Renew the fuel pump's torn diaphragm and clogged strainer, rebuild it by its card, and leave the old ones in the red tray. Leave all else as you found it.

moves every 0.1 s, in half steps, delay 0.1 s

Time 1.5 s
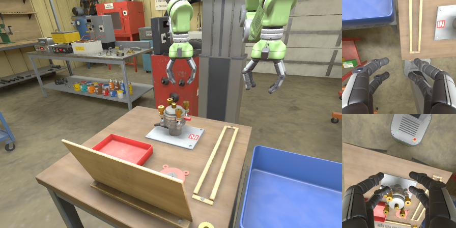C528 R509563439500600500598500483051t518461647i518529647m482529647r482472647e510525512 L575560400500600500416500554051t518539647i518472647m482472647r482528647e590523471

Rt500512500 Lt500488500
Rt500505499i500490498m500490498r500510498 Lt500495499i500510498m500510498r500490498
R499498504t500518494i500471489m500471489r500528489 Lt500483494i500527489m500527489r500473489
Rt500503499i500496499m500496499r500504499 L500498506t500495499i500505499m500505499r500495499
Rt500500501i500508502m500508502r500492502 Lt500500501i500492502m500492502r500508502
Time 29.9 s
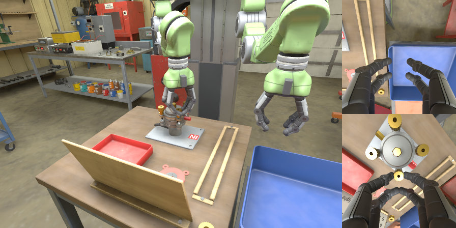C528 R506575391500600500587500549016t518484646i518516646m482505643r482494643e497529466 L566569353500600500589500455032t518524646i518476646m482476646r482524646e576534425

R513498515500386500500t500515494i500479491m500490495r500510495
R509498517500386500500
R506498520500386500500
R504498520500384500500
R499498521500384500500
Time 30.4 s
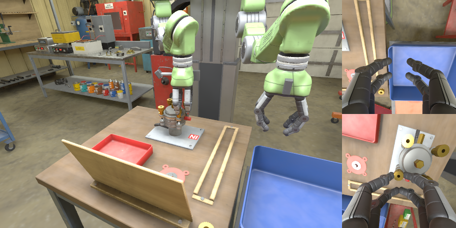C528 R508575395500600500498500600016t519484646i518516646m482505643r482494643e497525471 L566569353500600500589500455032t518524646i518476646m482476646r482524646e576534425

R495498520500384500500t500514494i500480492m500491496r500509496
R492500517500394500500
R495498512500434500500i500481492m500492496r500508496
R497498506500476500500t500513495
R500500503i500482493m500493497r500507497
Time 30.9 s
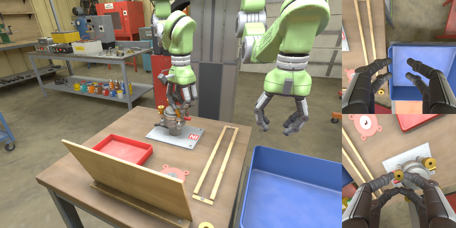C528 R507575398500600500431500573016t519484646i518516646m482506643r482494643e497523474 L566569353500600500589500455032t518524646i518476646m482476646r482524646e576534425

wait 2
Rt500512495i501483493r500506497
R500498503500502500500t500506498i500491497m500497499r500503499
R500498503500506500500t499500500i500499500m500499500r500501500
R503500497500534500500t500499500i500501500m500501500r500499500
R507500493500576500500t500499500i500502500m500502500r500499500
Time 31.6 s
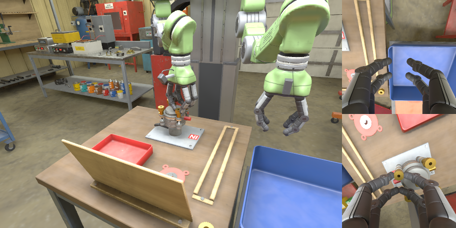C528 R507575398500600500433500574017t519483647i518517647m482506643r482493643e497523474 L566569353500600500589500455032t518524646i518476646m482476646r482524646e576534425

R507498487499606499500t500498500i500502500m500502500r500498500
R501498484499616499500t500497500i500502500m500503500r500497500
R498500485501618499500i500502500
R495500485501616499500i500501500m500506501r500494501
R491498486500616500500m500508502r500493502
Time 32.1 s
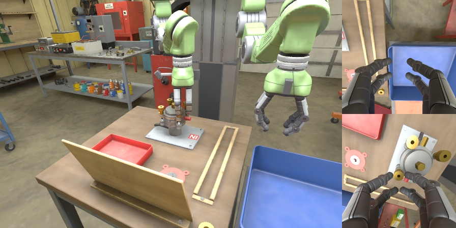C528 R508575394500600500530500596025t518480647i518520647m482510644r482490644e497528468 L566569353500600500589500455032t518524646i518476646m482476646r482524646e576534425

R487498491500618500500m500508502r500492502
R484498493500618500500m500506502r500494502
R483498495500616500500m500504501r500496501
R483498498500616500500
R482500502500616500500
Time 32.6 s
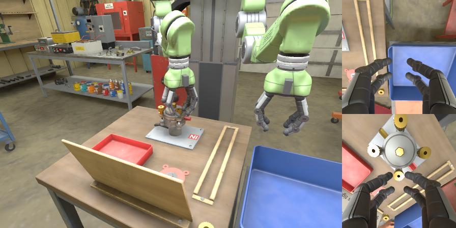C528 R505575391500600500596500527025t518479647i518520647m482519646r482481646e497532465 L566569353500600500589500455032t518524646i518476646m482476646r482524646e576534425

R482500508500616500500
R483498512500616500500
R485498513500618500500
R488498516500616500500
R491500519500616500500
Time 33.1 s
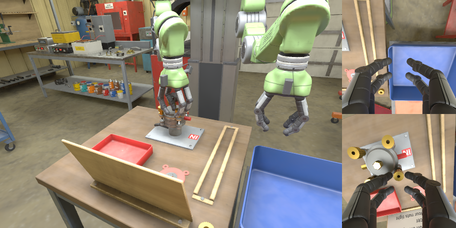C528 R500575392500600500559500419025t518479647i518520647m482520646r482480646e495538466 L566569353500600500589500455032t518524646i518476646m482476646r482524646e576534425

R495500520500616500500
R498498517500590500500
R500498508501544499500
hold
R499500501500500500500
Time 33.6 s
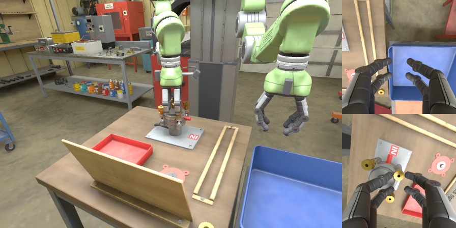C528 R499575396500600500488500401025t518479647i518520647m482520646r482480646e495540467 L566569353500600500589500455032t518524646i518476646m482476646r482524646e576534425

hold
R500498503
hold
Rt500503500i500496500m500498501r500502501
R499498504500496500500t500505500i500494500m500496501r500504501
R499498501500492500500t500505500
R499498501500488500500t500502499i500496498m500497498r500503498e501494499
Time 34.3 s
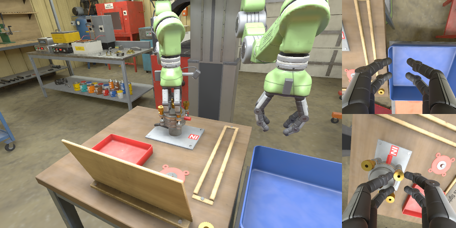C528 R499575396500600500489500401020t518482647i518518647m482518647r482482647e495540467 L566569353500600500589500455032t518524646i518476646m482476646r482524646e576534425

R499498501500480500500t500508496i500487494m500489495r500511495
R500500494500444500500t500514493i500479490m500481491r500519491
R502500489500406500500t500516493i500475489m500480491r500520491
R507498487499388499500t500516494i500475489
R509498487499384499500
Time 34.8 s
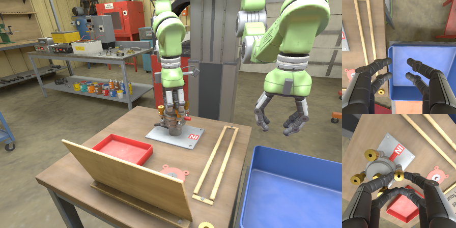C528 R500575393500600500542500409016t518484646i518516646m482506642r482494642e495537466 L566569353500600500589500455032t518524646i518476646m482476646r482524646e576534425

R514498491499384501500t500516493
R515498495499386501500t500517493
R515498498500384500500
R517498499500384500500
R517498505499386499500
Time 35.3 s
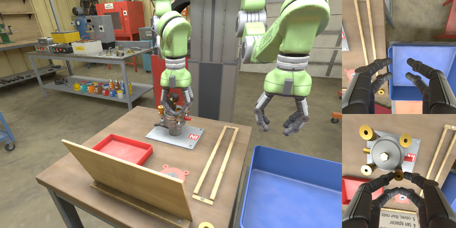C528 R503575391500600500599500485015t519484646i518516646m482506642r482495642e496533465 L566569353500600500589500455032t518524646i518476646m482476646r482524646e576534425

R516498509499386499500
R516498512500386500500
R513498515500384500500
R511498518500384500500
R506498520500384500500
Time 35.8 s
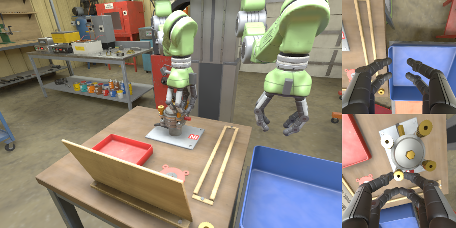C528 R508575393500600500549500587015t519484646i518516646m482506642r482495642e497528468 L566569353500600500589500455032t518524646i518476646m482476646r482524646e576534425

R502498521500386500500
R499500521500386500500
R495500520500386500500
R494498519500392500500
R495498512500432500500
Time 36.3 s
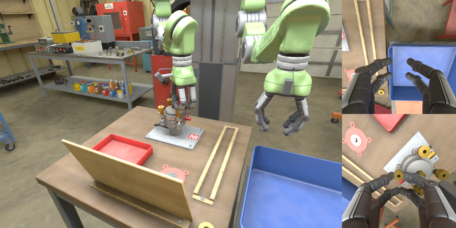C528 R508575397500600500456500590015t519484646i518516646m482506642r482495642e497525473 L566569353500600500589500455032t518524646i518476646m482476646r482524646e576534425

R497500506500476500500
hold
hold
R500498503500506500500t500513495i500481493m500491496r500509496
R501498501500516500500t500504499i500493498m500497499r500503499
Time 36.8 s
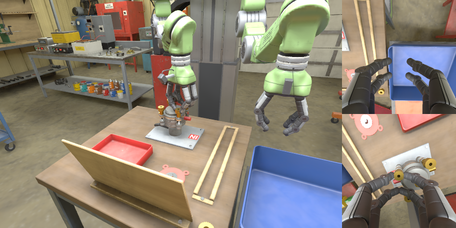C528 R507575398500600500431500572015t519484646i518516646m482506642r482495642e496524474 L566569353500600500589500455032t518524646i518476646m482476646r482524646e576534425

R504500496500554500500t500499500i500501500m500501500r500499500
R507500490500596500500t500499500i500501500m500501500r500499500
R505500486501614499500t500498500i500502500m500502500r500498500e504512479
R501498484500616500500t500498500i500502500m500502500r500498500e501508479
R495498485500618500500i500502500m500502500r500498500
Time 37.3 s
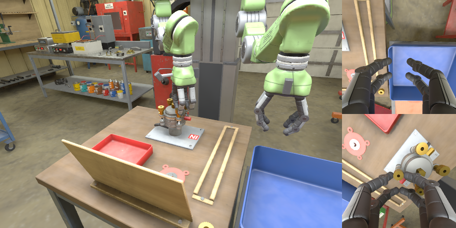C528 R509575395500600500497500600022t519481647i518519647m482508643r482492643e497527470 L566569353500600500589500455032t518524646i518476646m482476646r482524646e576534425

R494498486499616499500t500499499i500501499m500503500r500497500
R490498488499616499500m500507502r500493502
R487498491500618500500i500501500m500508503r500492503
R484498493500616500500m500507503r500493503
R481500496500616500500m500505502r500495502
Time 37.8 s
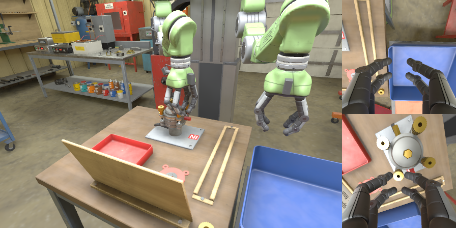C528 R507575391500600500582500557024t519480646i518520646m482514644r482486644e497530466 L566569353500600500589500455032t518524646i518476646m482476646r482524646e576534425

R480500501500618500500t500500501m500504501r500496501
R482498505500616500500
R483498509500616500500
R483498512500618500500e495508506
R485500516500616500500e495498512
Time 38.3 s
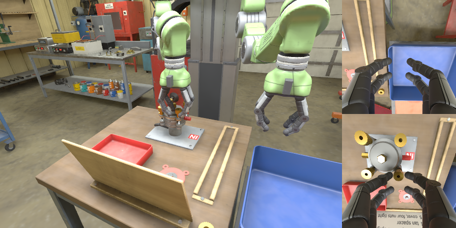C528 R501575391500600500582500443025t519480647i518520647m482520646r482480646e495536465 L566569353500600500589500455032t518524646i518476646m482476646r482524646e576534425

R489500517500616500500e495498514
R494498519500618500500
R496498519500610500500
R499498513500566500500
R500500506500522500500
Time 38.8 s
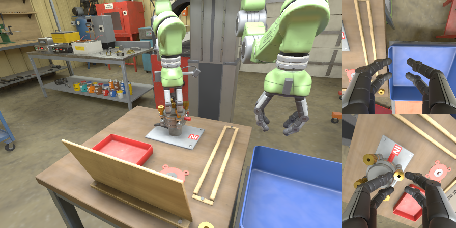C528 R499575395500600500498500400025t519480647i518520647m482520646r482480646e495537468 L566569353500600500589500455032t518524646i518476646m482476646r482524646e576534425

R500500503
hold
Rt500503500i500497500m500498501r500502501
R499498501500496500500t500506500i500495500m500496501r500504501
R499498501500492500500i500495500m500496500r500504500
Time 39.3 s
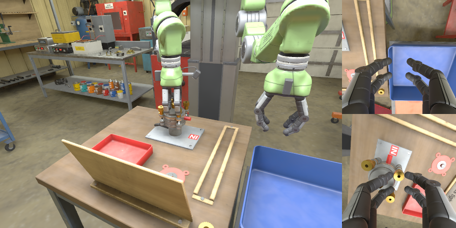C528 R499575396500600500490500401020t519482647i518519647m482519647r482481647e495538468 L566569353500600500589500455032t518524646i518476646m482476646r482524646e576534425

R499498501500488500500t500503499i500496499m500496499r500504499
R500498500500480500500t500509496i500487495m500488495r500512495e499486501 Le500502497
R500500494500444500500t500515493i500478490m500481491r500520491
R502498489499406499500t500516492i500476488m500480490r500520490
R507498487499388499500t500518492i500474488m500486493r500514493
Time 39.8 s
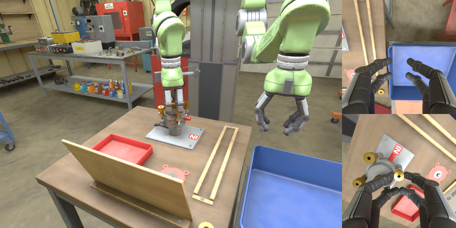C528 R500575394500600500522500402016t519485646i518517646m482506642r482494642e495535468 L566569353500600500589500455032t518524646i518476646m482476646r482524646e576534425

R509498487500384500500
R512496490500386500500
R515496492499386499500
R517498497499386499500
R518498501499384501500
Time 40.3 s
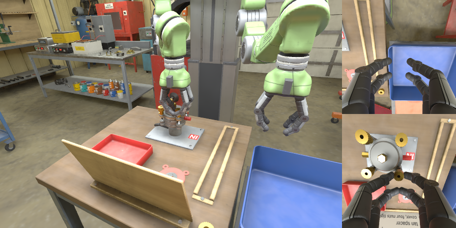C528 R503575391500600500597500474016t519485646i518516646m482506642r482495642e496531466 L566569353500600500589500455032t518524646i518476646m482476646r482524646e576534425

R517498505499384501500
R517498508500386500500
R516498512500386500500
R513498515500384500500
R511498518500386500500
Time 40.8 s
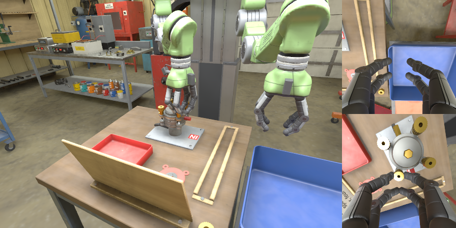C528 R507575392500600500567500574016t519484646i518516646m482506642r482495642e497527467 L566569353500600500589500455032t518524646i518476646m482476646r482524646e576534425

R506498520500386500500
R502498521500384500500
R499498521500384500500
R495498520500386500500
R494498519500394500500
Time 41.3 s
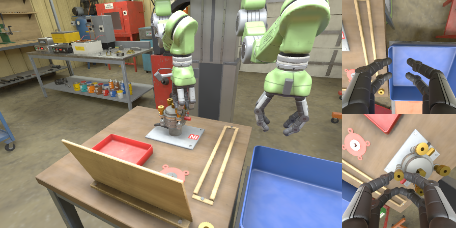C528 R508575397500600500455500590016t519485646i518516646m482506642r482495642e497522473 L566569353500600500589500455032t518524646i518476646m482476646r482524646e576534425

R495498512500434500500
R497498506500476500500
Re500508497
Ri501476489
hold
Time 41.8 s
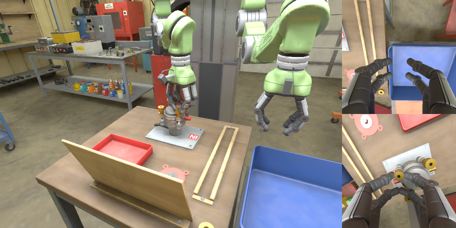C528 R507575398500600500431500572015t519485646i518516646m482506642r482495642e496522474 L566569353500600500589500455032t518524646i518476646m482476646r482524646e576534425

Rt499513495i501481492m500491496r500509496
R500498503500504500500t500505499i500493498m500497499r500503499
R501498501500514500500t500499500i500501500m500501500r500499500
R504498496500554500500i500501500m500501500r500499500
R507498490500596500500t500498500i500502500m500502500r500498500
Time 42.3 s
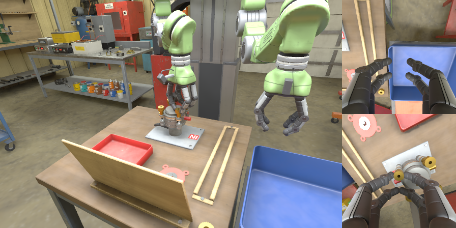C528 R508575398500600500439500579019t519483647i518517647m482507642r482493643e496522474 L566569353500600500589500455032t518524646i518476646m482476646r482524646e576534425

R505500486500614500500i500502500m500502500r500498500
R501500484500616500500t500498500i500502500m500502500r500498500
R495498485500616500500t500499499
R491498486500618500500m500503500r500497500
R490498488500618500500m500506502r500493502
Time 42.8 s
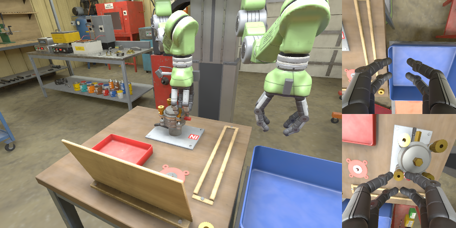C528 R508575393500600500540500592024t519480646i518520647m482509642r482491643e497527469 L566569353500600500589500455032t518524646i518476646m482476646r482524646e576534425

R487498491500618500500m500508503r500492503
R484498493499616499500m500508503r500492503
R483498498500616500500
R482500502500616500500m500503501r500497501
R480500504500616500500m500502501r500498501
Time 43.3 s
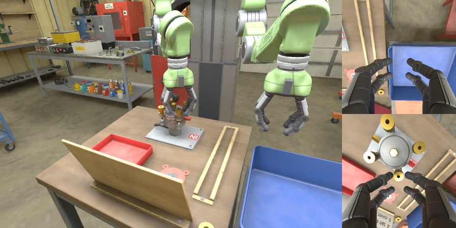C528 R504575391500600500600500505024t519480646i518520647m482519646r482481646e496531465 L566569353500600500589500455032t518524646i518476646m482476646r482524646e576534425

R482498508500616500500
R485498510500616500500e494512503
R488500516500618500500e496508510
R489498520500618500500e496504513
R492498520500618500500
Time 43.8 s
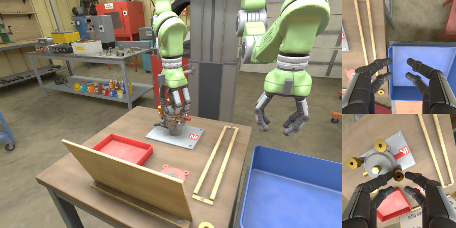C528 R500575393500600500550500413024t519480646i518520647m482520646r482480647e495535466 L566569353500600500589500455032t518524646i518476646m482476646r482524646e576534425

R496500519500608500500
R498500511500566500500
R500498506500524500500
R500498503
hold
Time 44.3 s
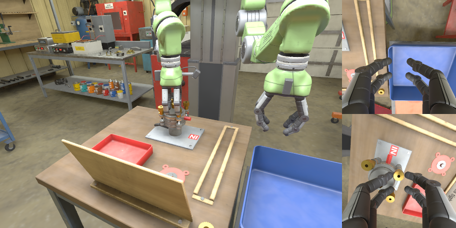C528 R499575396500600500488500401024t519480646i518520647m482520646r482480647e495538468 L566569353500600500589500455032t518524646i518476646m482476646r482524646e576534425

Rt499501501i500497500m500498500r500503500
R500500503500496500500t499504501i500495500m500495500r500505500
R499500501500492500500i500495500
R499500501500488500500t500501499i500498499m500498499r500502499
R500498500500480500500t500507497i500489496m500491496r500509496
R500498494500444500500t500513494i500480491m500483492r500518492
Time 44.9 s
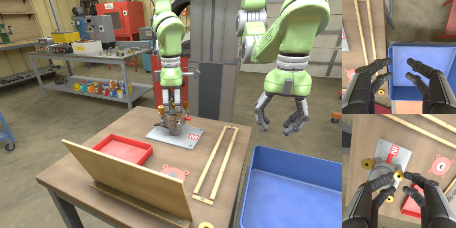C528 R499575395500600500496500400019t518482647i518518647m482515646r482485646e495538468 L566569353500600500589500455032t518524646i518476646m482476646r482524646e576534425

R502498489500404500500t500516493i500475488m500480490r500521490
R507498487500388500500i500476489m500486493r500514493
R509498487500384500500t500516493i500475489m500487495r500513494
R512498490499384499500
R514498494499386499500
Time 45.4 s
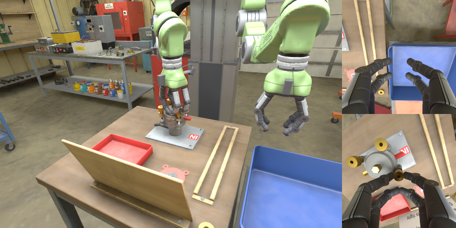C528 R501575392500600500569500428016t518484646i518516646m482506642r482495642e495534466 L566569353500600500589500455032t518524646i518476646m482476646r482524646e576534425

R515498498500386500500t500517493
R518498501500384500500
R517498505499384499500
R516498509499386499500
R515498514500384500500
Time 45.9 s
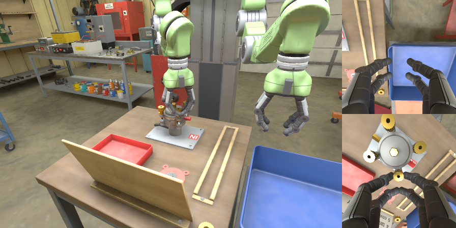C528 R505575391500600500596500528016t518484646i518515646m482506643r482495642e497529466 L566569353500600500589500455032t518524646i518476646m482476646r482524646e576534425

R513498515500384500500
R509498517499386499500
R506498520499386499500
R502498521500384500500
R498498520500386500500
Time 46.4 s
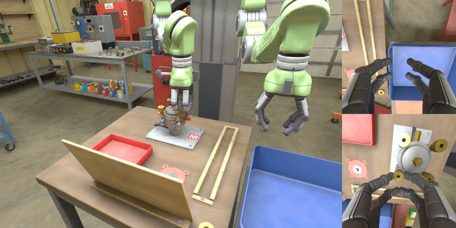C528 R508575394501600500519500598016t518484646i518515646m482506643r482495642e497526470 L566569353500600500589500455032t518524646i518476646m482476646r482524646e576534425

R495498520500384500500
R492496517499392501500e496476519 Le499502499
R495486512500434500500e497480509
R495474506500476500500e497494500
R483462509500500500500e496502502
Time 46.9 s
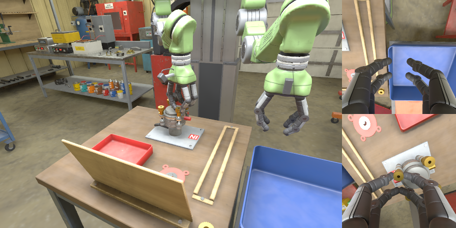C528 R507574398500600500432500574015t518484646i518515646m482506643r482495642e497521474 L566569353500600500589500455032t518524646i518476646m482476646r482524646e576534425

R467456518500506500500e490502507
R440464532500512500500e484506520
R417476543500516500500e477510531
R401488550500518500500e476510535
R393494553501520501500e477510533
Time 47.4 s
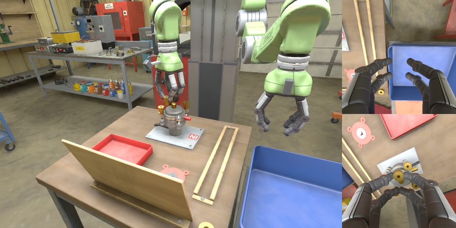C528 R495565404500600499437501577015t518484646i518515646m482506643r482495642e493522479 L566569353500600500589500455032t518524646i518476646m482476646r482524646e576534425

R390500553501520501500e480508530
R396508550501520501500e483508527
R408530546501518501500
R422552539501514501500
R447572527501510501500
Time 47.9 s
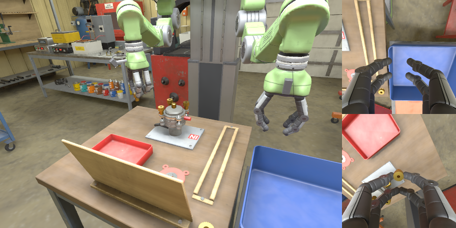C528 R465569417501600500452501588015t518484646i518515646m482506643r482495642e487528489 L566569353500600500589500455032t518524646i518476646m482476646r482524646e576534425

R471586517
R488590508
R497588503499502501500
R503582503
R503570503
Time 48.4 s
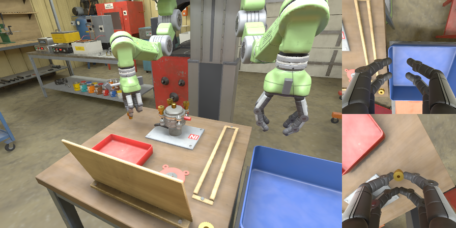C528 R459590420501600501455500589015t518484646i518515646m482506643r482495642e487537491 L566569353500600500589500455032t518524646i518476646m482476646r482524646e576534425

R501548501
R501528501
R501512501
hold
hold
